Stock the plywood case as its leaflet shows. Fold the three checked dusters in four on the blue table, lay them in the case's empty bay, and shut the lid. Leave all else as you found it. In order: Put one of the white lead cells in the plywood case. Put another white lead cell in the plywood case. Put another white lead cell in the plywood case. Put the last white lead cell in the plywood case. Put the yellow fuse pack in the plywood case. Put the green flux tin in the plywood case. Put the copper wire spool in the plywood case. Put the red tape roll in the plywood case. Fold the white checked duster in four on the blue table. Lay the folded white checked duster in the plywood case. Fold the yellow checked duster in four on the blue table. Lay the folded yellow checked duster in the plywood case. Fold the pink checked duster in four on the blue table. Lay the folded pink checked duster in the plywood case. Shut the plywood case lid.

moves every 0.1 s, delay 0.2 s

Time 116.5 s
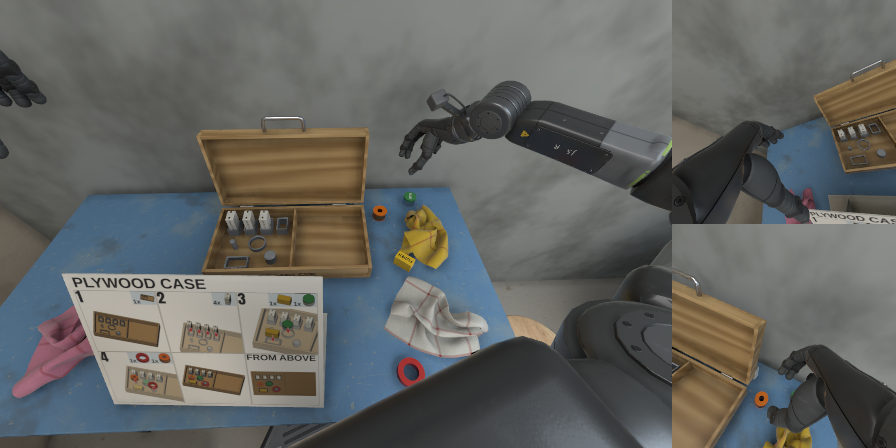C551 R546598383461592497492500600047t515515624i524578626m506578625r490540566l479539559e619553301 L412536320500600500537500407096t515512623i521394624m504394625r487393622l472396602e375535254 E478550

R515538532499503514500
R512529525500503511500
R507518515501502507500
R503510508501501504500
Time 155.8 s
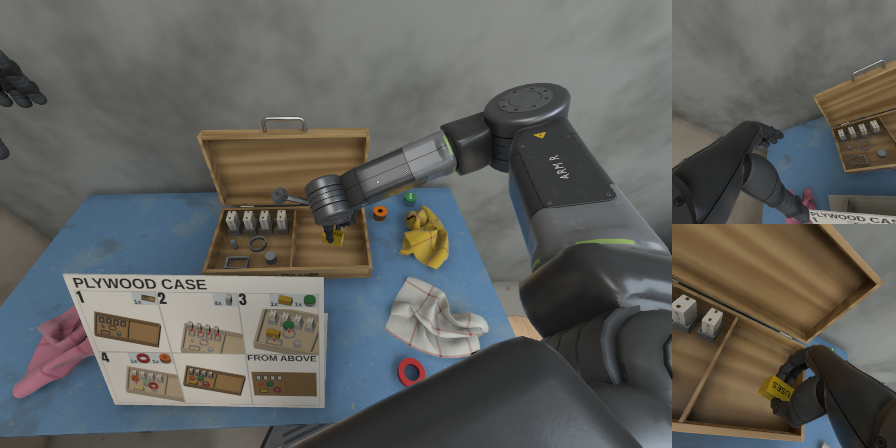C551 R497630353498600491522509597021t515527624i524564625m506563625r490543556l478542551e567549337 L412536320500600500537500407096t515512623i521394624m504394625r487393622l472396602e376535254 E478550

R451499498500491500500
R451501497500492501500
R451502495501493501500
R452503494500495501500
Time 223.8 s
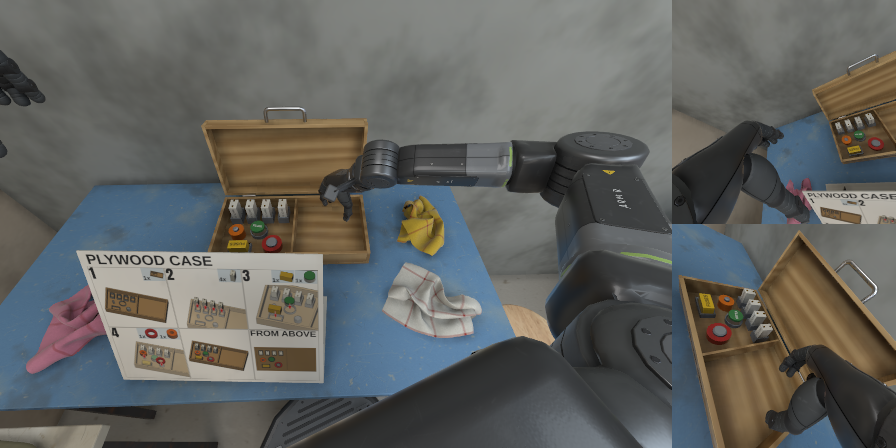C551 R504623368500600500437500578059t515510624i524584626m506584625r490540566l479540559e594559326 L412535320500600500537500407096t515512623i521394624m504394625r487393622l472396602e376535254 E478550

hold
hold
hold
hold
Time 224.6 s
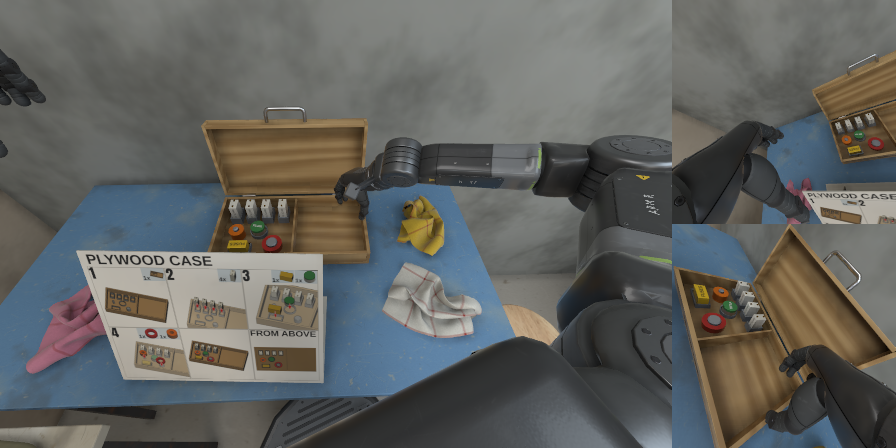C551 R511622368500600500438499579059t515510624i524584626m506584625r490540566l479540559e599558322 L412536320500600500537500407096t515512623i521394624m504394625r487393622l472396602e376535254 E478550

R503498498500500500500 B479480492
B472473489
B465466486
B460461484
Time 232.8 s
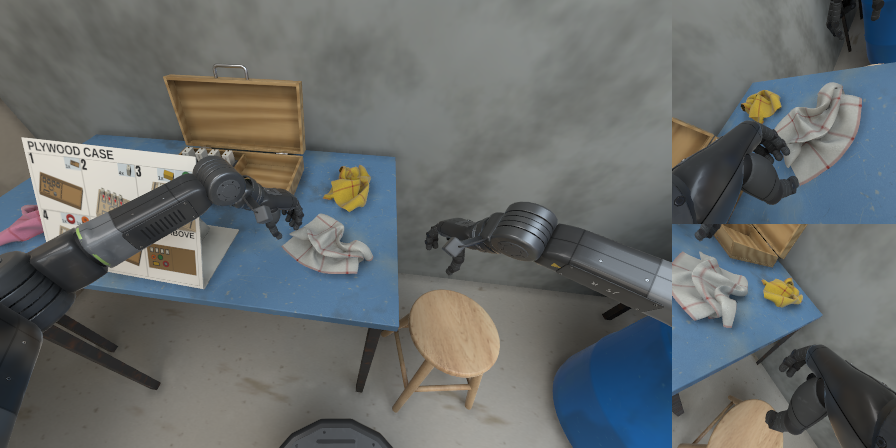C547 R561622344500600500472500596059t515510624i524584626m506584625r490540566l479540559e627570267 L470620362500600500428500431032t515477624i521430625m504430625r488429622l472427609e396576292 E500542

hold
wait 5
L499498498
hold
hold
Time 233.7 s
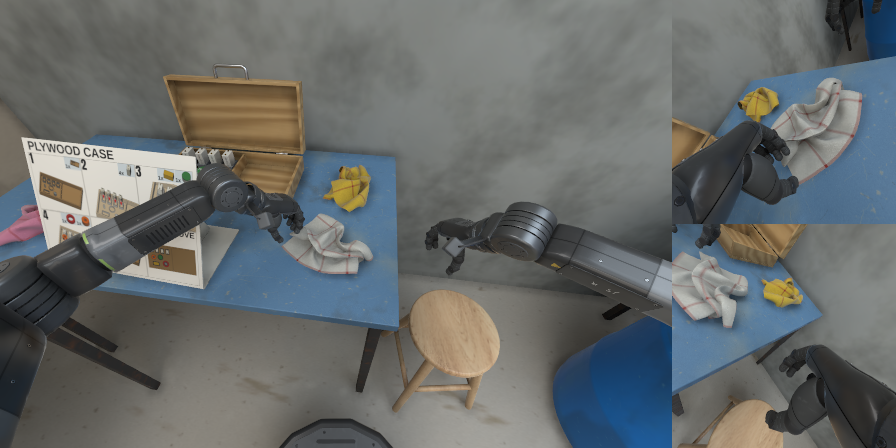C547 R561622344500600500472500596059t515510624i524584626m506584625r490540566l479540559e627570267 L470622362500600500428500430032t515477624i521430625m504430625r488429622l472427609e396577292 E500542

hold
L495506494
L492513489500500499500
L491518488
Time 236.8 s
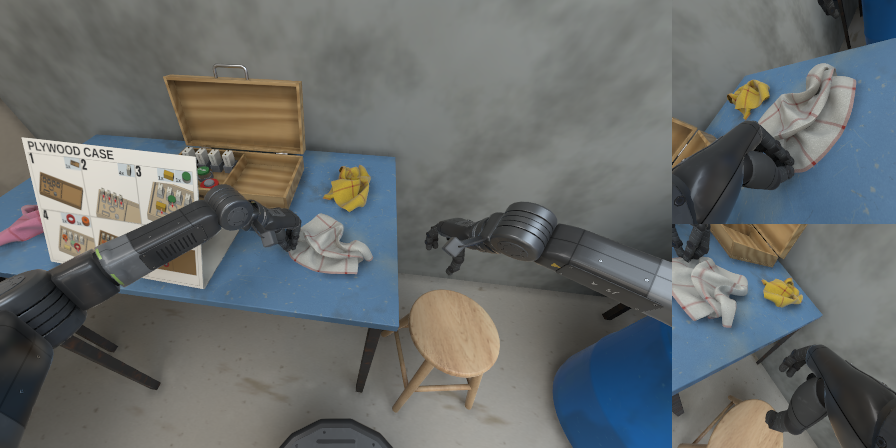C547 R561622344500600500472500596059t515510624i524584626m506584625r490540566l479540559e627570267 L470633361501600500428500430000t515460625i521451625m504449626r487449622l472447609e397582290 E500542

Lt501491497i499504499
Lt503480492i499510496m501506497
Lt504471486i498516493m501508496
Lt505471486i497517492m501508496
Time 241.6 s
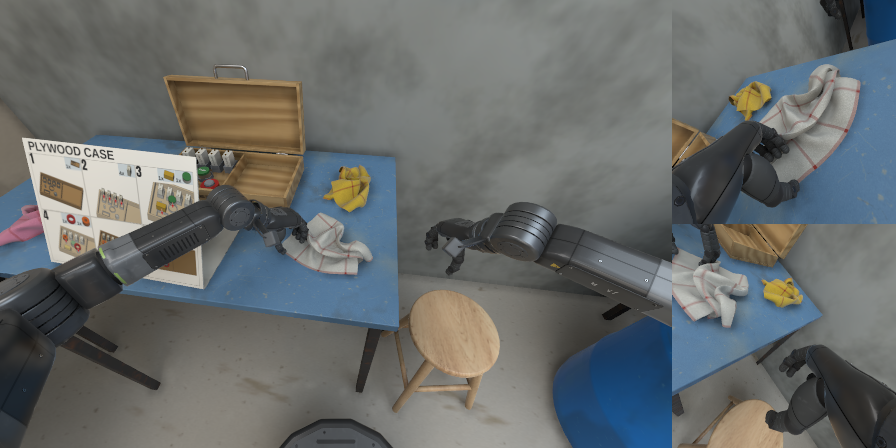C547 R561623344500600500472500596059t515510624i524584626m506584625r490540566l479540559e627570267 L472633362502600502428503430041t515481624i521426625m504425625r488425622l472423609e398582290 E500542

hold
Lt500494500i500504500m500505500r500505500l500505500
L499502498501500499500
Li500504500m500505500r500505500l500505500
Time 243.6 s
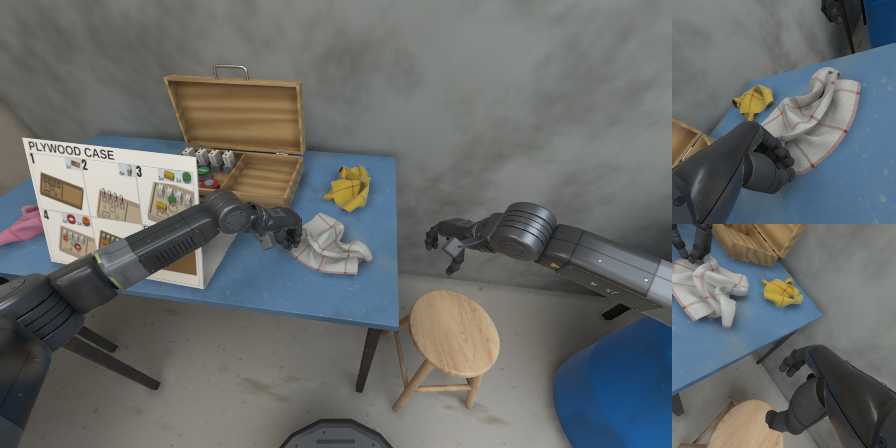C546 R561623344500600500472500596059t515510624i524584626m506584625r490540566l479540559e627570268 L472633363506600505428508431000t515463625i521449626m504452626r488452622l472450610e396583289 E500542

Lt500492499
Lt501491497i499504498m500502498
Lt502480492i498510496m501505497
Lt504471487i498515493m501508496
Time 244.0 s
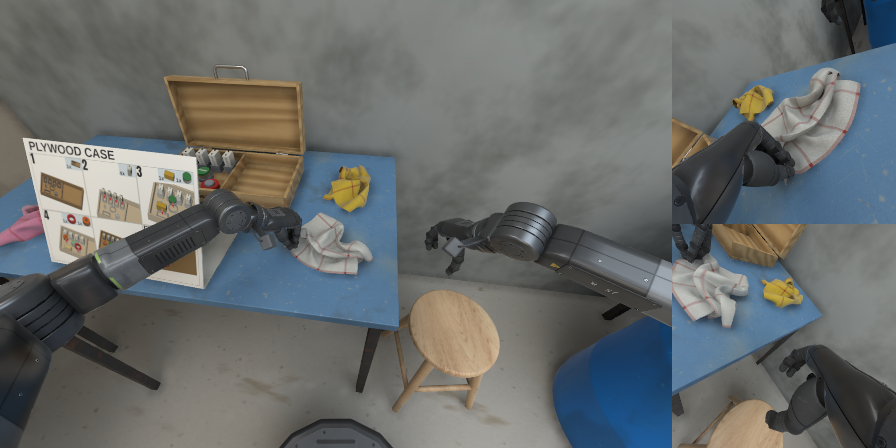C546 R561623344500600500472500596059t515510624i524584626m506584625r490540566l479540559e627570268 L472633363506600505428508431000t514461626i522451625m504452626r488453622l472451609e396583289 E500542

L499503499t505469485i498516492m501508496
hold
Lt505472486
Lm502506497
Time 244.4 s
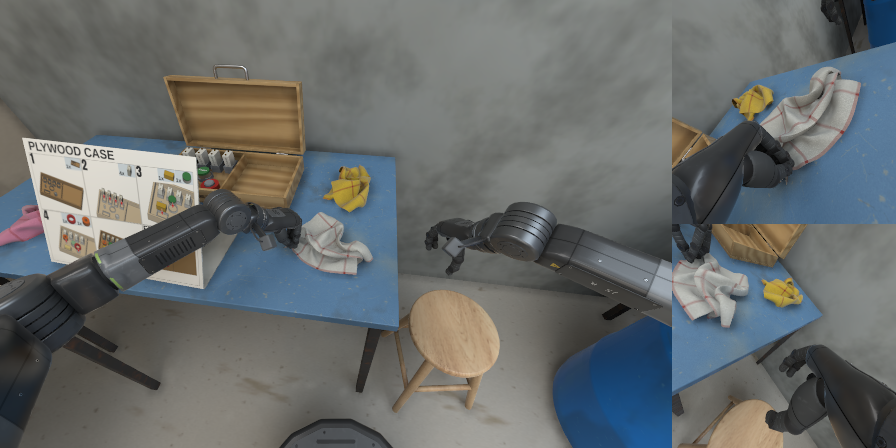C546 R561623344500600500472500596059t515510624i524584626m506584625r490540566l479540559e627570268 L472634363506600505428508431000t513456624i521451625m503455625r488453622l472451609e396583289 E500542

hold
Li497517492
L499501498500500500500
L500498498
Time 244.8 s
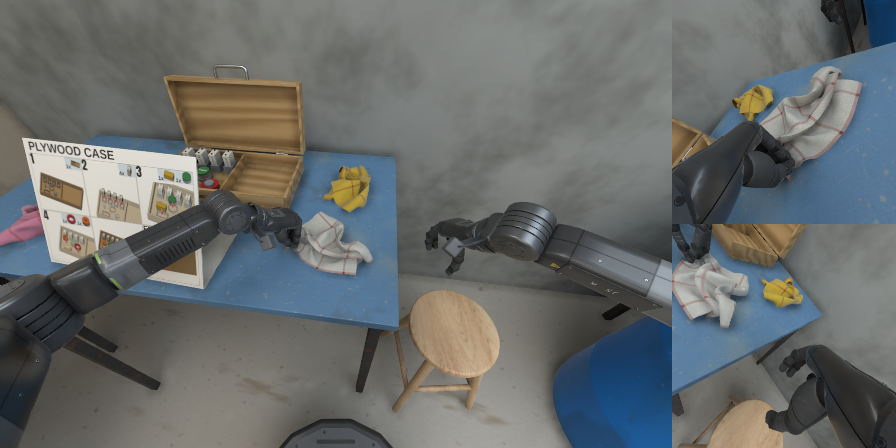C546 R561623344500600500472500596059t515510624i524584626m506584625r490540566l479540559e627570267 L472634363506600505428508431000t514455624i522450625m504455625r488453622l472451609e396583289 E500542

L500492498
L501487499
L502483499
L504482498
L506480498
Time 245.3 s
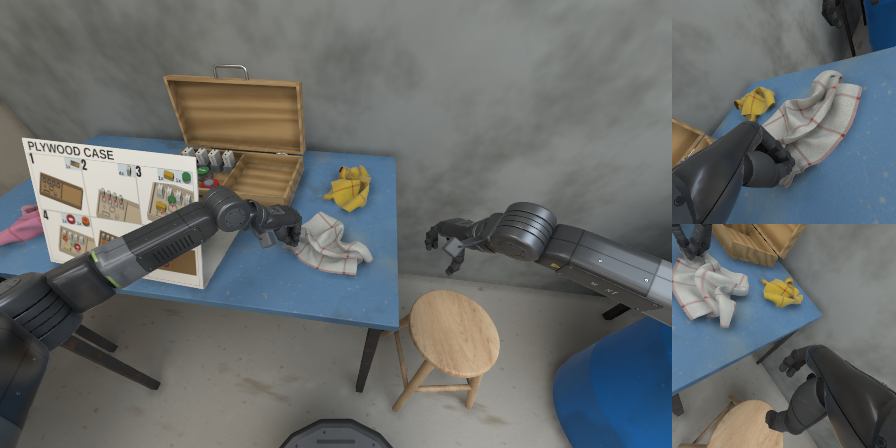C547 R561623344500600500472500596059t515510624i524584626m506584625r490540566l479540559e627570267 L472631362506600505428508431000t515455624i522450626m504455625r488453622l472451609e396582289 E500542

L506479498
L507479498t500502501i499499500m500495501r500496500l500496500
L505484498
Lt500501500i499501499m500496500
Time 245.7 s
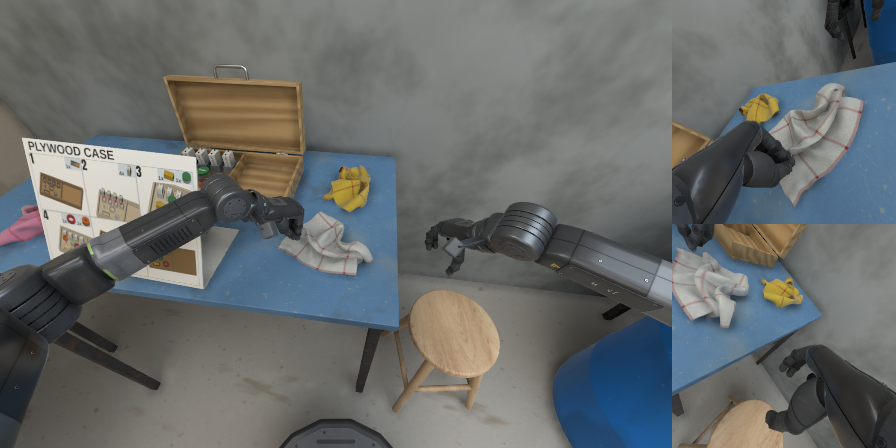C547 R561623344500600500472500596059t515510624i524584626m506584625r490540566l479540559e627570267 L474623362506600505428508431000t515455624i522450626m504455625r488453622l472451609e396580290 E500542

Lt501492497i499507497m500500499
Li499507498m499500500
Lt500497499i499504499m499498501
Lt500500499i499503499
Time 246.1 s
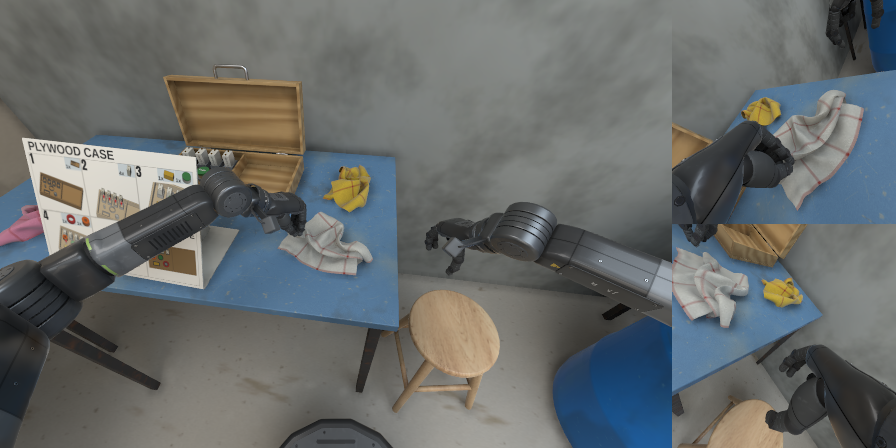C547 R561623344500600500472500596059t515510624i524584626m506584625r490540566l479540559e627570267 L475621362506600505428508431000t515455624i522448626m504452624r488449622l472447609e396579291 E500542

Lt500501500i500502499m500498501
Lt500500499
Lm500499500
hold
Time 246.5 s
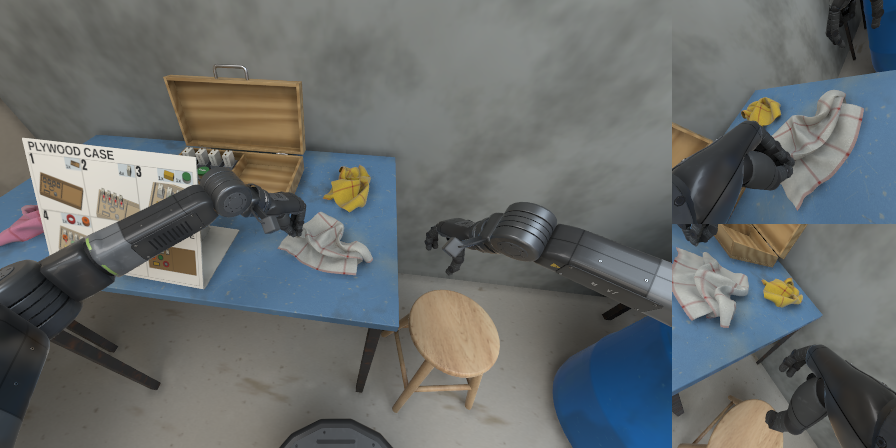C547 R561623344500600500472500596059t515510624i524584626m506584625r490540566l479540559e627570267 L475621362506600505428508431000t513459624i522451625m504450626r488449622l472447609e396579291 E500542

Lt501496499m500500499
Lt501495499i500499500m500501500
Li501497501m500501500
L504497494503496498500t501500499i501494501m500497500r499496500l500496500
L509494487507491495500t501511501i502485502m500487501r499487501l499491501
L514492481510487492500t501521501i500479501m500483502r500484500l500483500
L515491480510487491500t501519500i500479500m500484500r500482500
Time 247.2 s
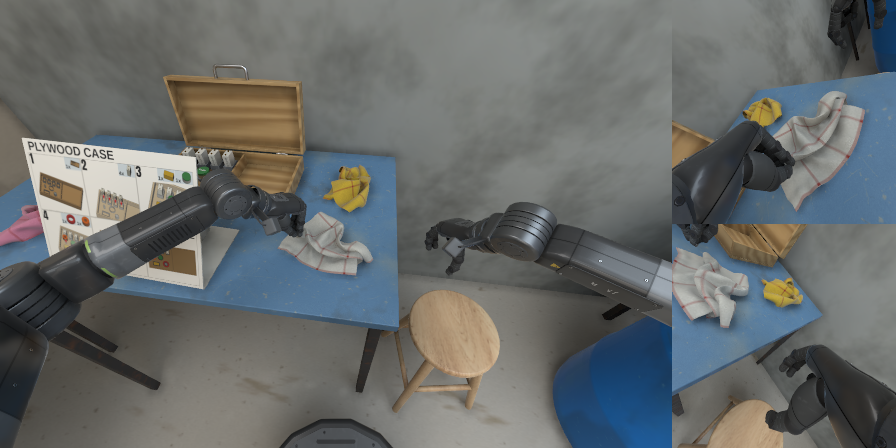C547 R561623344500600500472500596059t515510624i524584626m506584625r490540566l479540559e627570267 L476620361507599508430510429000t513459624i522449626m503448625r487446622l472445609e396579290 E500542

L516495481510487492500i499487498m500489499r500489499e499519487
L517498483510487493500l501493500e504524488
L519503484511488493500i499498499e510531487
L519507486512488493500i499500499e515536485
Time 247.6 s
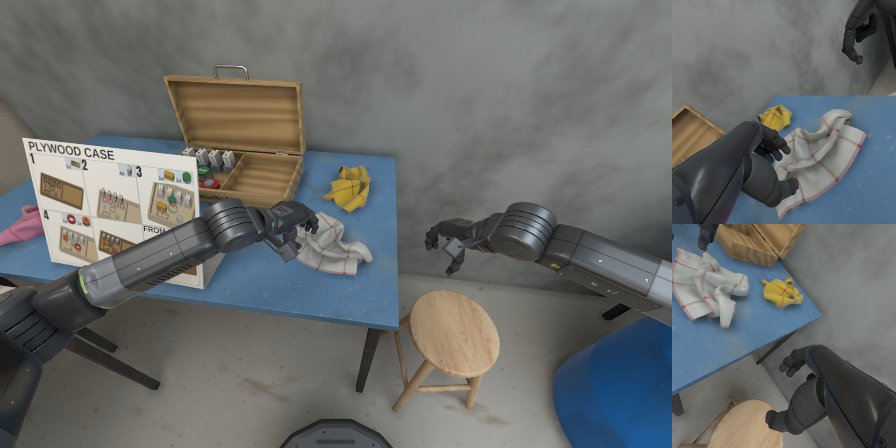C546 R561623344500600500472500596059t515510624i524584626m506584625r490540566l479540559e627570267 L483618354515596523446528420037t515479624i522427626m503428626r487427622l472429609e394586285 E500542

L518511489513489493500t500499501m501500500
L516512492512490494500i500501500
L513515497508493496500
L509516502
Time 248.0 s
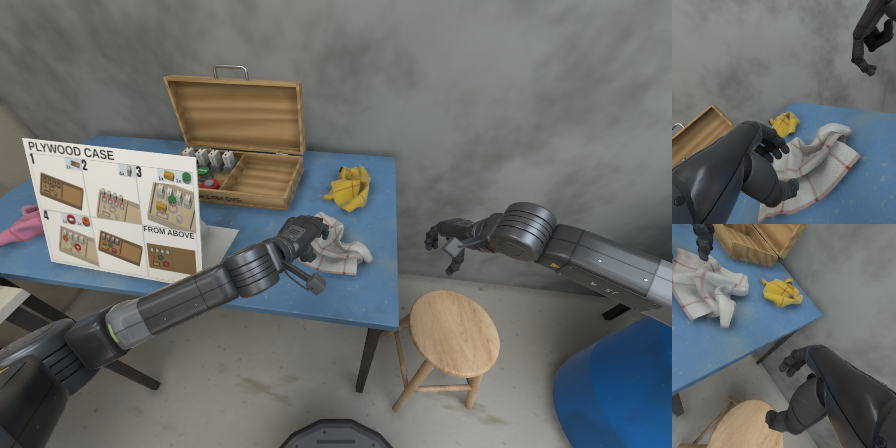C546 R561623344500600500472500596059t515510624i524584626m506584625r490540566l479540559e626570267 L490621350519589541463545419038t515480624i521427625m504427626r487426621l473425610e399599279 E500542

L506516506501499500500
L504515507
L503511508
L503507508
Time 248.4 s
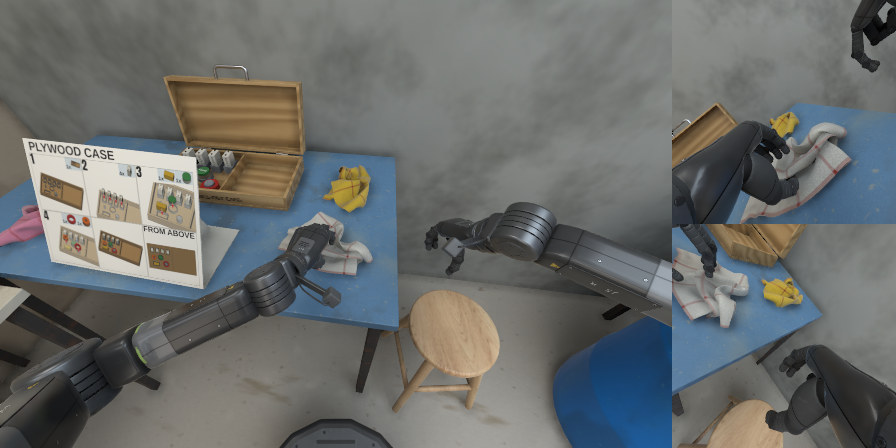C546 R561623344500600500472500596059t515510624i524584626m506584625r490540566l479540559e626570267 L494627351519587546468550420037t515479625i521427626m504427626r487426621l473425610e405607276 E500542

L502503506
hold
hold
hold
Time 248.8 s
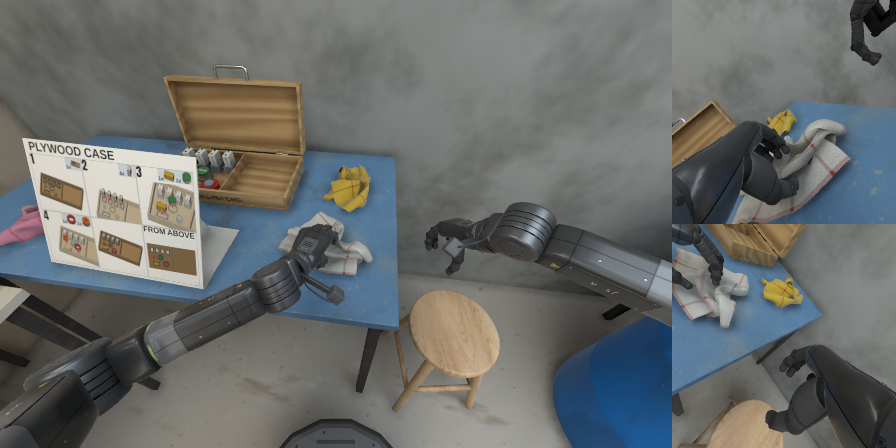C546 R561623344500600500472500596059t515510624i524584626m506584625r490540566l479540559e626570267 L495630354519587546468550420037t515479625i521427626m504427626r487426621l473425610e407608276 E500542

hold
L499500499t500497500i500502500m500502500r500501500
Lt500494500i500506500m500505500r500505500l500503500
L499500500t500494500m500505500
L499500500t500494500i500506500m500506500r500505500l500503500
Lt500495500i500506500m500506500r500505500l500504500
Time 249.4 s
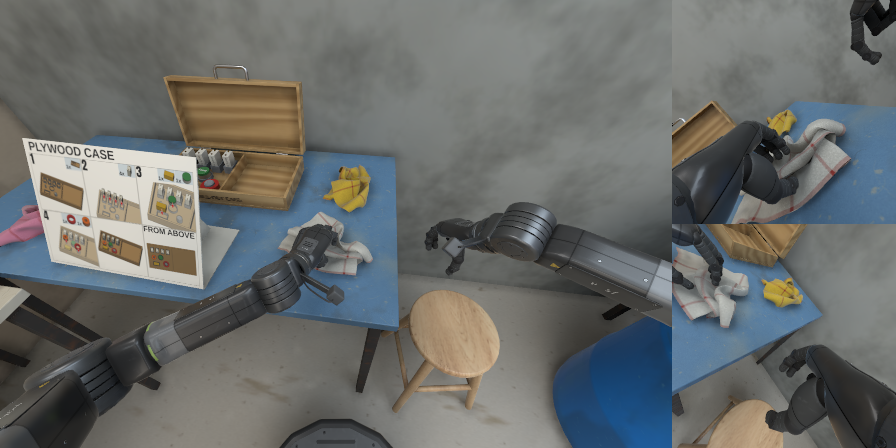C546 R561623344500600500472500596059t515510624i524584626m506584625r490540566l479540559e626570267 L495630354519587546468550420032t515476625i521430626m504429626r487428621l473425610e407608276 E500542

L500501499t500495500i500506500m500506500r500505500
Lt500495500i500506500m500506500r500505500l500505499
L500501500t500494500i500506500m500506500r500505500l500505499
Lt500495500i500506500m500506500r500505500l500505500
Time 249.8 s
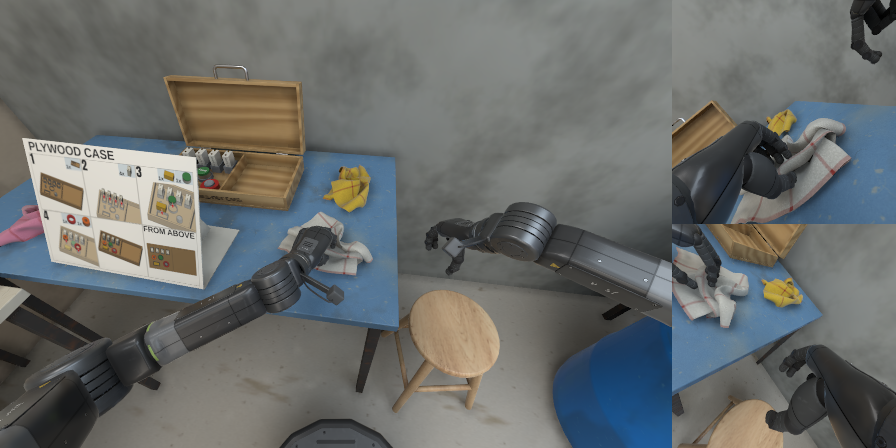C546 R561623344500600500472500596059t515510624i524584626m506584625r490540566l479540559e626570267 L495631355519587546468550420017t515469625i521438626m504437626r487435621l473430610e408608276 E500542

L499500500t500494500i500506500m500506500r500505500l500504500
L499500499t500494499i500506499m500506499r500505500l500504500
Lt500494499i500507499m500506499r500505500l500505500
L499500500t500493500i500506499m500506500r500505500l500505500
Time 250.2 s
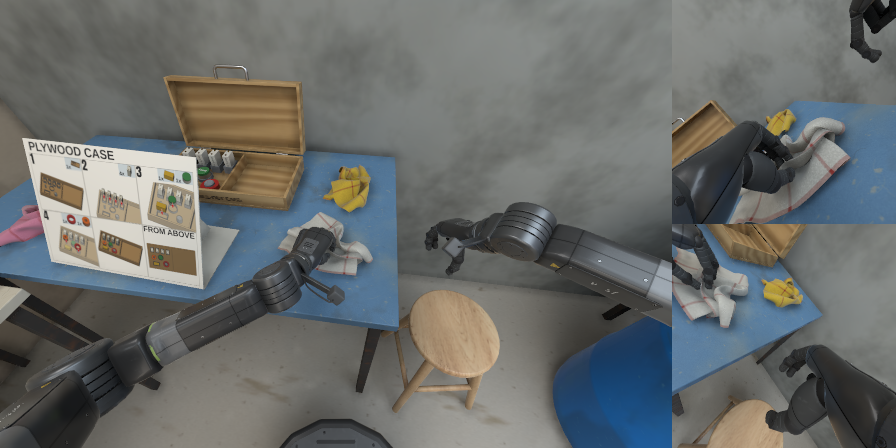C546 R561623344500600500472500596059t515510624i524584626m506584625r490540566l479540559e626570267 L496631355519587546468550420003t515463625i521445626m504445626r487441622l473436609e408608276 E500542

Li499507498r500505500l500505500
Lt500491497m500502499r500507500l500507500
Lt502478492i498513495m500508496l500508500
Lt503467487i498519492m501511495
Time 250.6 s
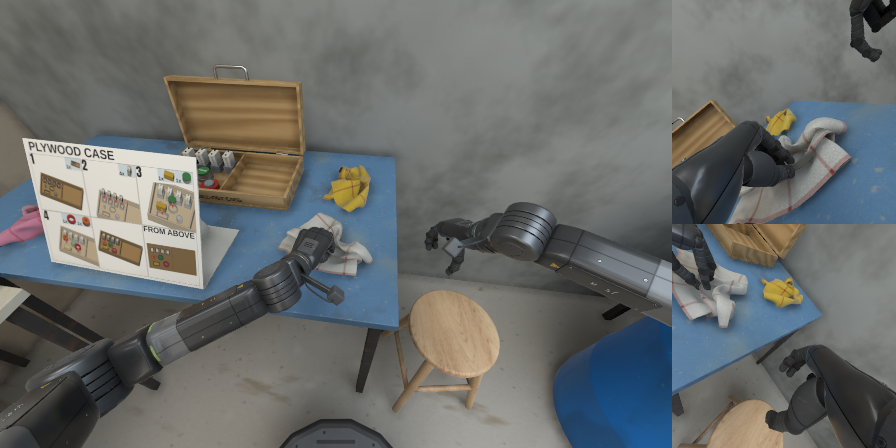C546 R561623344500600500472500596059t515510624i524584626m506584625r490540566l479540559e626570268 L495632355519587546468550420000t515462626i522448626m504449627r487448622l472443609e408608276 E500542

Lt504464485i498520491m501511495
Lt504464484i498520491
hold
hold
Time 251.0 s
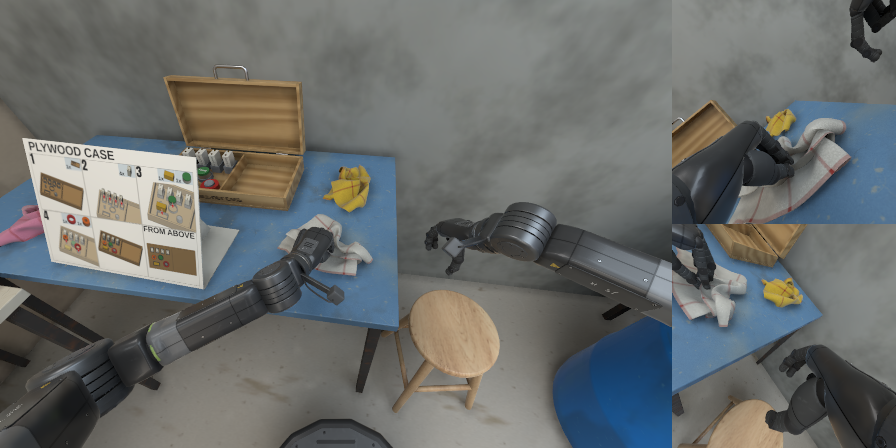C546 R561623344500600500472500596059t515510624i524584626m506584625r490540566l479540559e626570268 L495631355519587546468550420000t514460626i520448626m505450627r487453622l472451609e408608276 E500542

hold
L500494499
L500489499
L499484499e497493507
L498483499e496492507
L499481499e497492507
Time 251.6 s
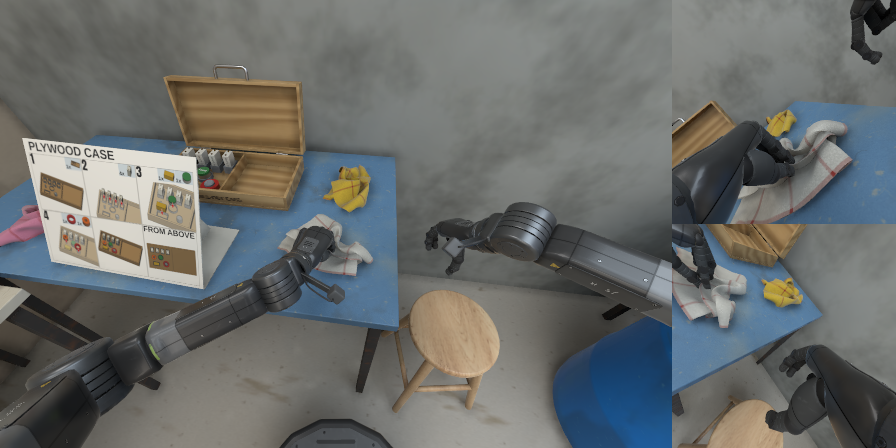C546 R561623344500600500472500596059t515510624i524584626m506584625r490540566l479540559e626570267 L496630355519587546468550420000t515460626i522448626m504450627r487453622l472451609e408608277 E500542

L498479500501500500500e498493507
L498475500502500499500e497492507
L497471500502500499500
L498468499503500499500
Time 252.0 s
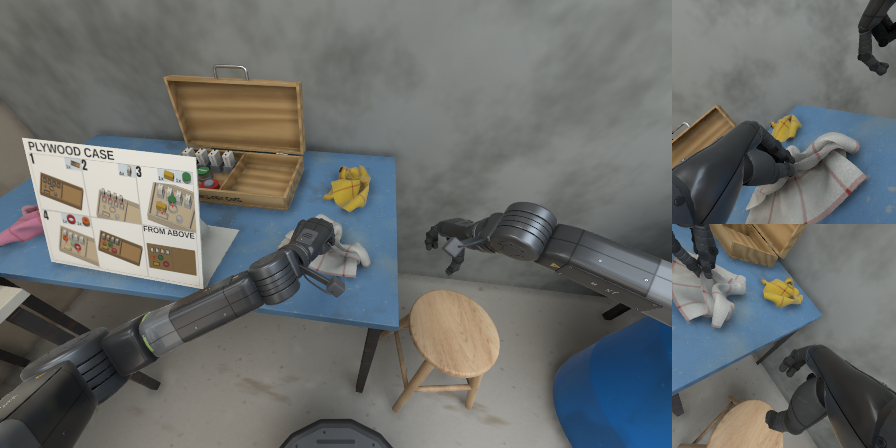C546 R561623344500600500472500596059t515510624i524584626m506584625r490540566l479540559e626570267 L495623355519586546468550420000t515460626i522448626m504450627r487453622l472451609e407605279 E500542

L497467499503500499500
L497467500503500499500
L497467500502500499500
L497467500502500499500
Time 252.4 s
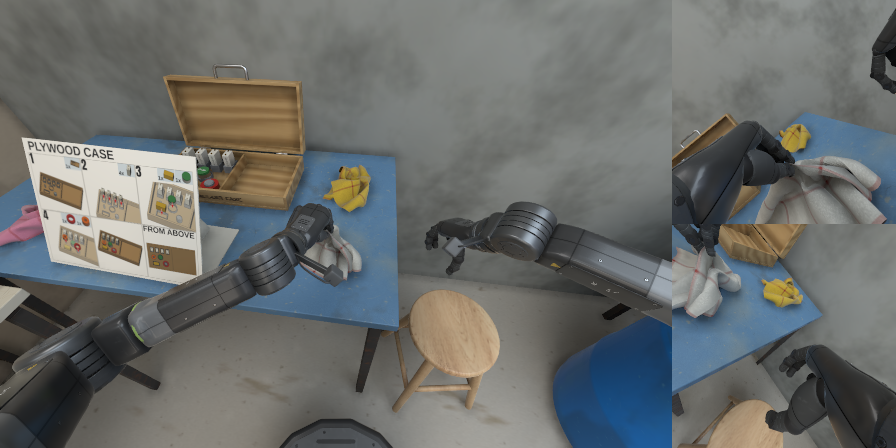C547 R561622344500600500472500596059t515510624i524584626m506584625r490540566l479540559e626570267 L495611355520585550468553422000t515460626i522448626m504450627r487453622l472451609e405601282 E500542

L496467499503500499500e497486510
L496466499503500499500e497485510
L497466499503500499500e498485510
L497467500502500499500
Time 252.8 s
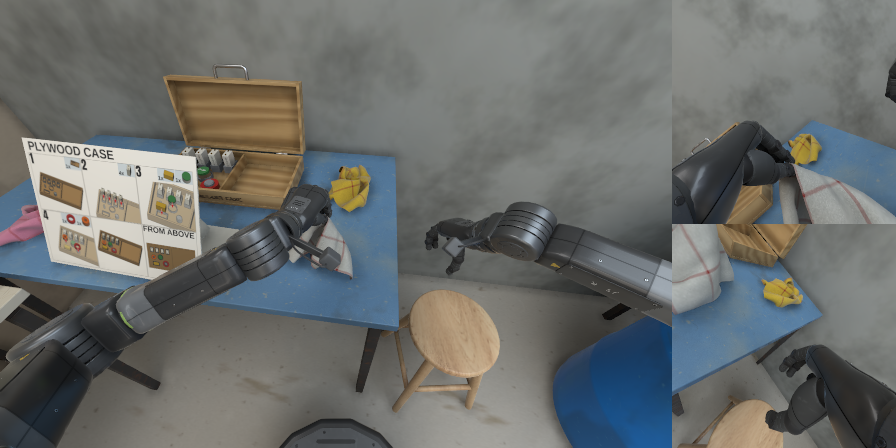C547 R561623344500600500472500596059t515510624i524584626m506584625r490540566l479540559e626570267 L494598355521583552469556423000t515460626i522448626m504450627r487453622l472451609e405597285 E500542

L497467500502500498500
L497466500503500498500
L497466499503500499500
L497467499503500499500
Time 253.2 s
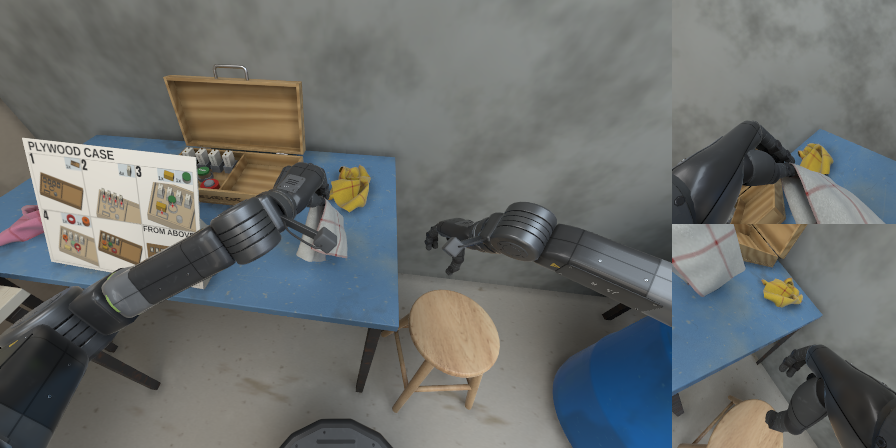C546 R561623344500600500472500596059t515510624i524584626m506584625r490540566l479540559e626570267 L493586356522581555470559425000t515460626i522448626m504450627r487453622l472451609e404592289 E500542

L497466499503500499500
L497467499503500499500e500482510
L497469499
L497480499
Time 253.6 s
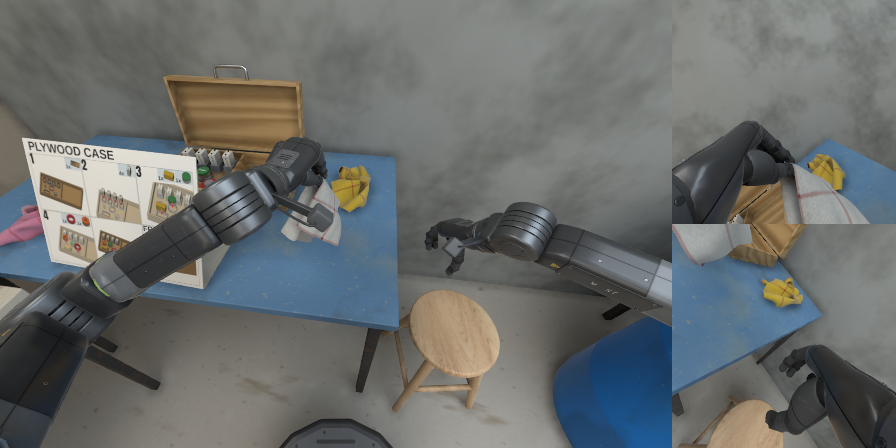C547 R561623344500600500472500596059t515510624i524584626m506584625r490540566l479540559e626570267 L492573356523578558471563428000t515460626i522448626m504450627r487453622l472451609e405587293 E500542

L498490499501500499500
hold
hold
hold
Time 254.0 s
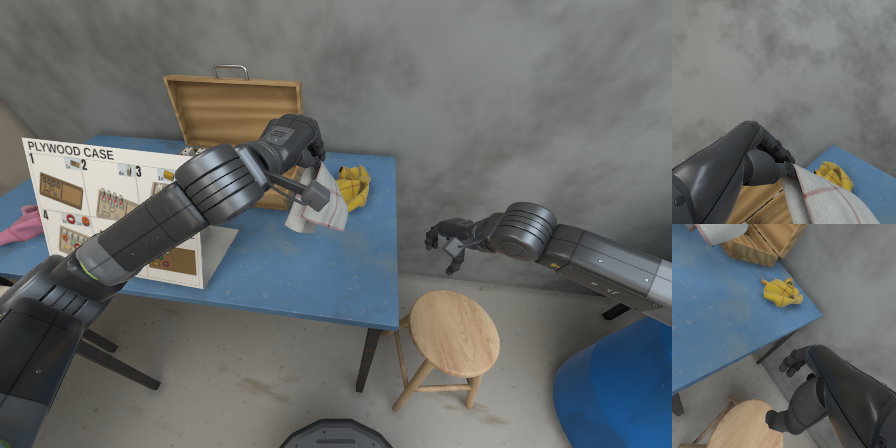C547 R561623344500600500472500596059t515510624i524584626m506584625r490540566l479540559e626570267 L491564356524577559471564429000t515460626i522448626m504450627r487453622l472451609e404582295 E500542

hold
hold
hold
hold
